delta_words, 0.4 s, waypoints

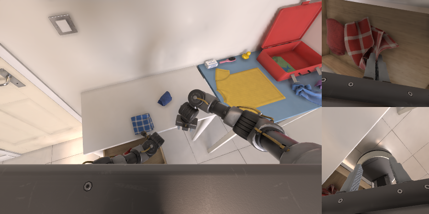R 144 793 309, 6 100 -2, 97 -7 -25, 60. L -119 920 190, -44 89 -13, 85 46 26, 3. Base. Head 0 60. Camera 1626, 0 87 50, 100 0 0

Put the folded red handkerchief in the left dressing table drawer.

R right 0 L right 4 down 9 near 1 ccw 1 tipright 1 open 2 B500500500
